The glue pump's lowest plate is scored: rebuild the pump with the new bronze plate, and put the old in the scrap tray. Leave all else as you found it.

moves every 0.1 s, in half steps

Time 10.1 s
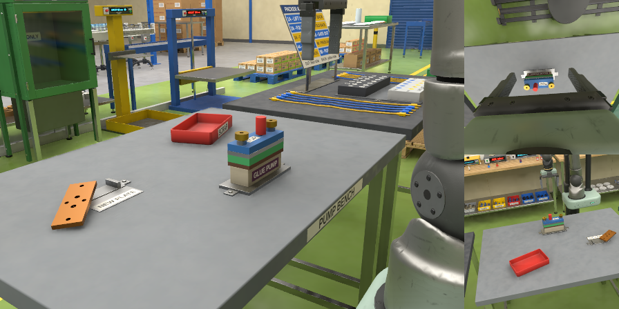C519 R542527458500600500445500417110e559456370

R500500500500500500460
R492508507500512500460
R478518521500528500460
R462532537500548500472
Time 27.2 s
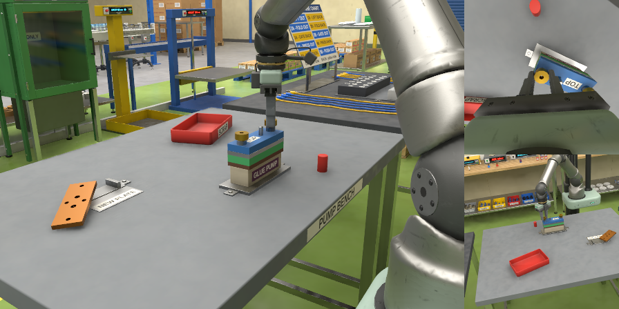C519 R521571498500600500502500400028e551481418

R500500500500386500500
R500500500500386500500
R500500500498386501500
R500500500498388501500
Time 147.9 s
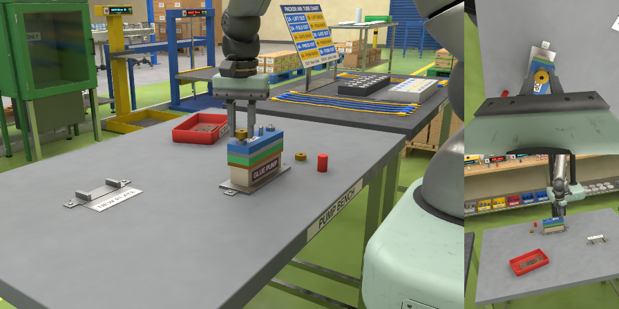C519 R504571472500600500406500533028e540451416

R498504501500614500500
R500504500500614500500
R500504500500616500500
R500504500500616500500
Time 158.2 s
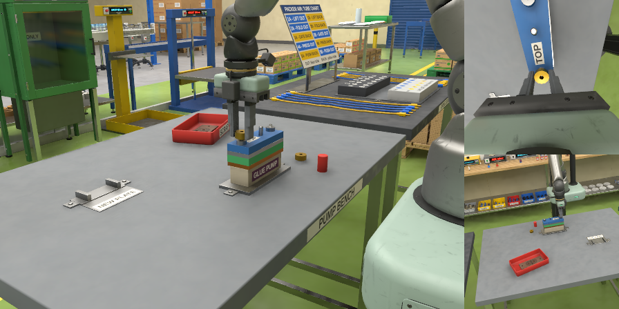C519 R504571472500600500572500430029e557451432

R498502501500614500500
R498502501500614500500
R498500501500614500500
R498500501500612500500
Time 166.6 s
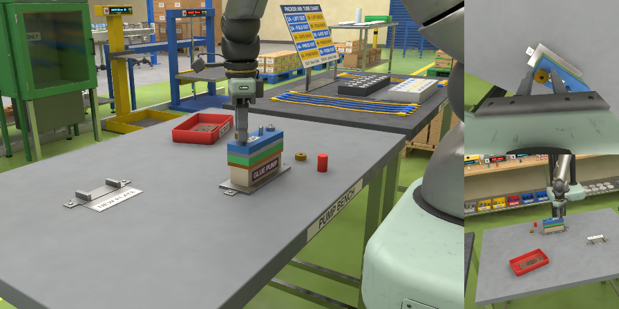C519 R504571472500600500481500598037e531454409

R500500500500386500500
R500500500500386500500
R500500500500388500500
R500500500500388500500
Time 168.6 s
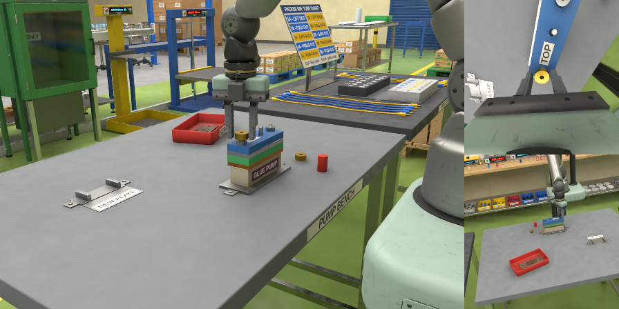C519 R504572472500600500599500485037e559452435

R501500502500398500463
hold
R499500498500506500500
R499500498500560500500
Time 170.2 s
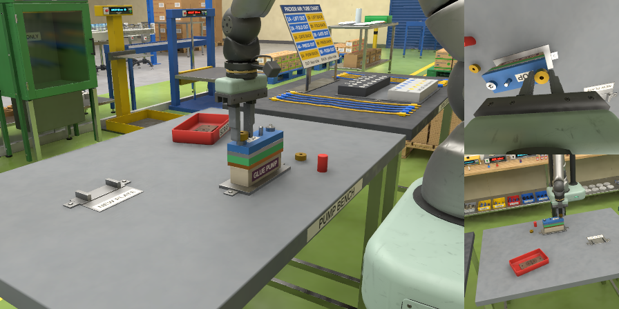C519 R504572472500600500423500436029e546450423

R499500503500610500500
R499500503500610500500
R499500503500610500500
R499500503500610500500
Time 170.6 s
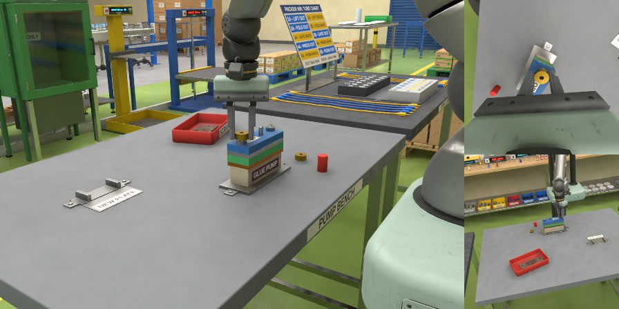C519 R504572472500600500401500515029e541451418

R499500503499606498500
R499500503499586498500
R501500502500564500500
R501500502500554500500
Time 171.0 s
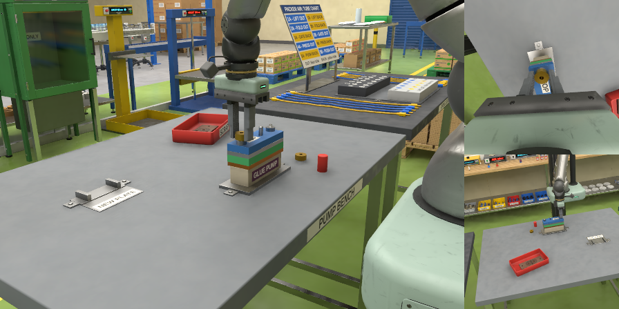C519 R504572472500600500427500569029e537452414

R501500502499552498500
R501500502499552498500
R501500502500552500500
R501500502500552500500
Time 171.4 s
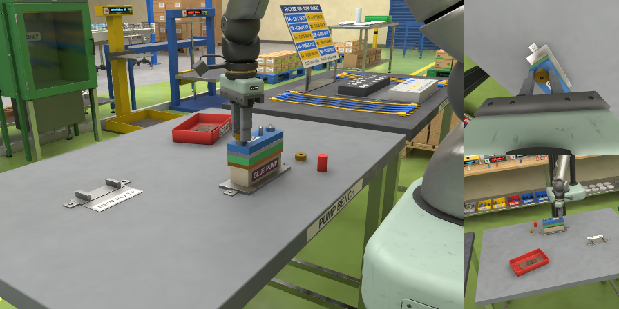C519 R504572472500600500459500591029e534453412

R501500502500552500500
R501500502500540500500
R500500500500492500500
hold
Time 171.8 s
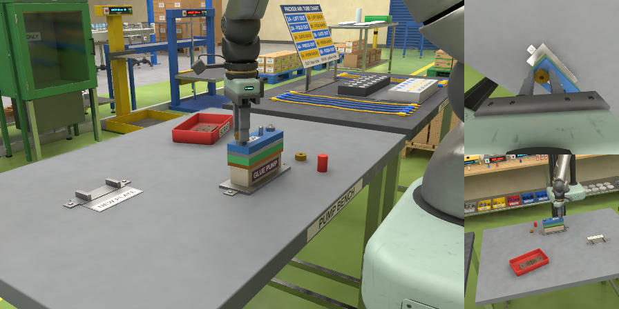C519 R504572472500600500471500596029e532453411

hold
hold
hold
R500500500500496500513
hold
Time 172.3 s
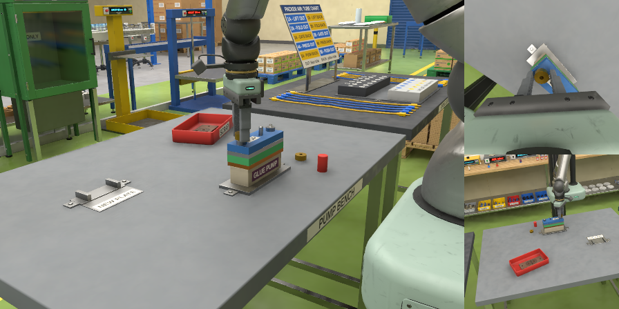C519 R504572472500600500470500595042e532453411

hold
hold
R500498500
R500484500
R504468505500494500500
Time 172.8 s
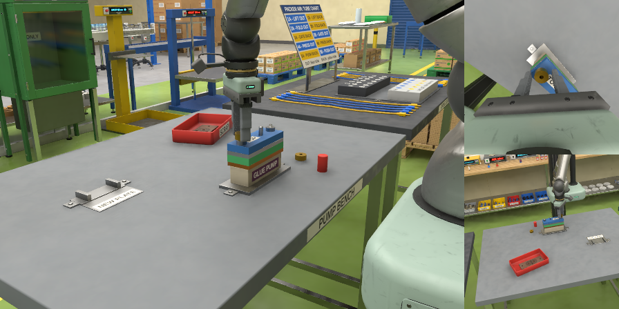C519 R504570472500600500469500595042e533452410

R521468522500472500500
R536476543500450500500
R550484559500434500500
R560490568500422500500
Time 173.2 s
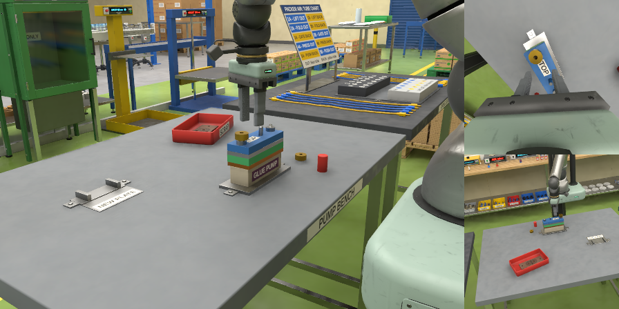C519 R511565481500600500438500579042e540450415

R564496573500418500500
R563504571500418500500
R563512571500418500500
R561520572500418500500
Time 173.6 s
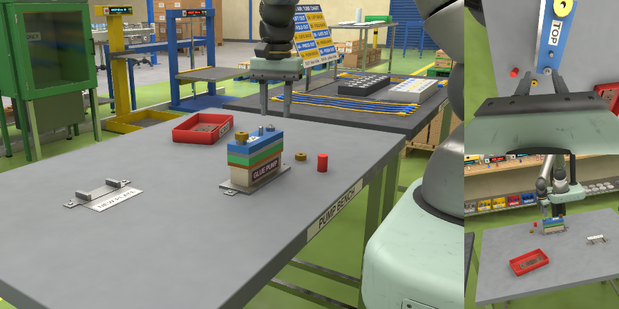C519 R525565497500600500404500527042e547452428

R558530569500418500500
R556542563500418500500
R549556555502418499500
R542568547502418499500
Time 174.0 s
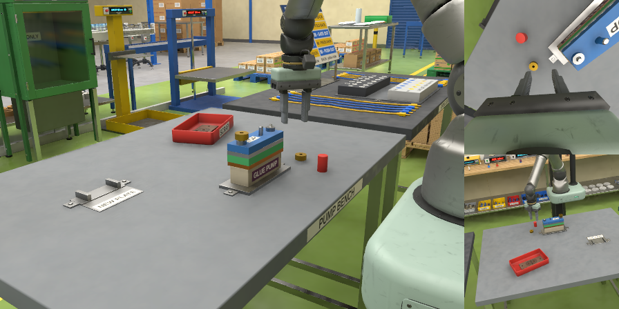C519 R538575511500600500406500465042e555459442

R528578533500420500500
R517582519500426500500
R507566508501452502500
R501544502501478502500
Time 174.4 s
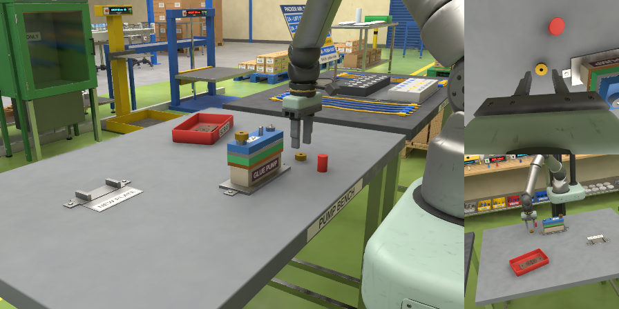C519 R542591516500600499436499423042e559469454

R500520500502492499500
hold
R499500498500500500500
hold
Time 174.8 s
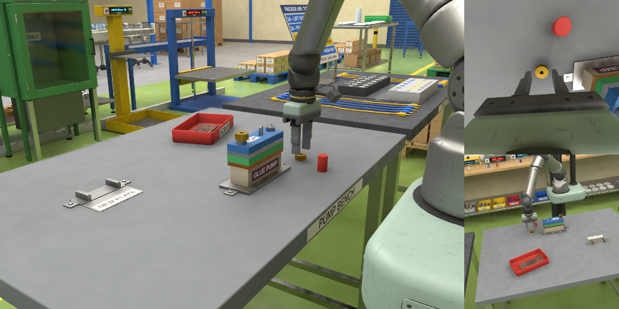C519 R542594516500600500439500421042e559470455

R500502500
R500512500500504500500
R502522499500508500500
R502524499500508500500
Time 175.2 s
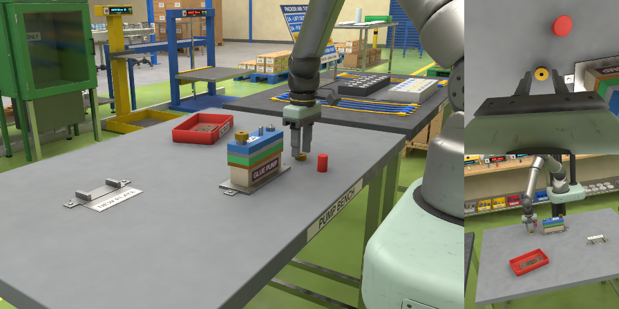C519 R543596516500600500437500423042e559471456

R500520500500506500500
hold
R500504500
hold
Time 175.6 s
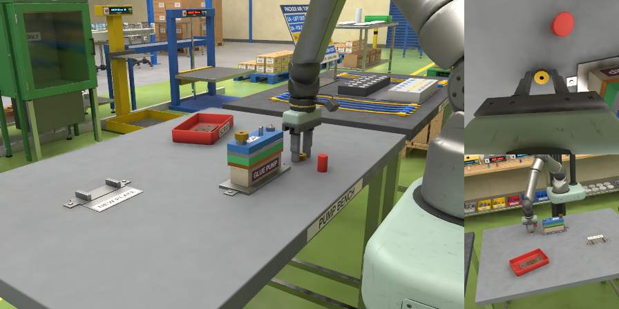C519 R543599516500600500435500424042e558473457

hold
R500500500500500500460
R500498500500500500460
R500498500500500500464
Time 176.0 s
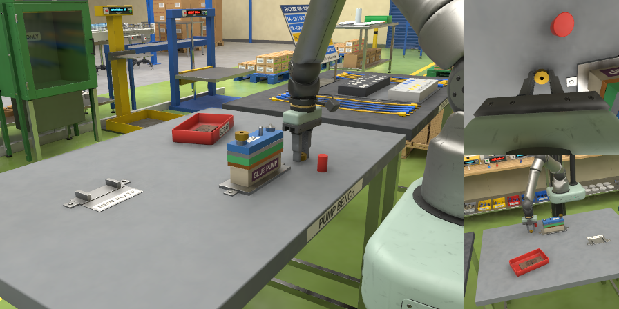C519 R543599516500600500435500424028e558473457

R500500500
R500498500500498500500
R500484500500490500500
R497470499500476500500
R494456496500448500500
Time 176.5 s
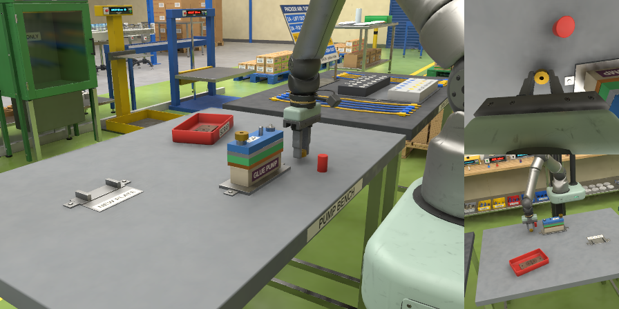C519 R542596515500600500442500419028e559471456

R491446493500424500500
R485442486500412500500
R479446482500408500500
R476448479500408500500
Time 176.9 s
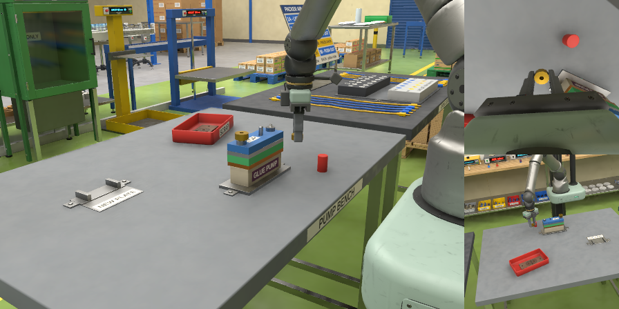C519 R539584513500600500503500400028e566464452

R472452476498408501500
R467454473500408500500
R465458472500408500500
R464462468500408500500
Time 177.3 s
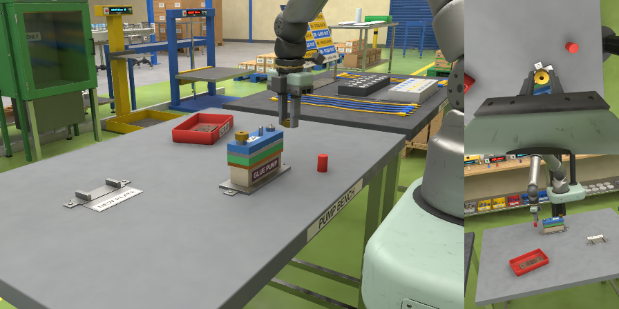C519 R532573507500600500568500426028e570458447

R461468467500408500500
R460474465500412500500
R461484467498418501500
R473498478498436501500
